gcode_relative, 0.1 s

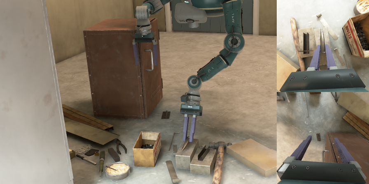R 349 27 320, 0 1 -100, 82 -57 0, 80. L 297 399 89, 31 38 -87, 78 -63 0, 16. Camera 801 1808 841, -21 -92 -34, -97 25 -8

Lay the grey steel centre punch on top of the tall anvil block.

T2 G91 G1 X0.4 Y-0.6 Z-2.3 A0.0 B0.0 C0.0 S0.5
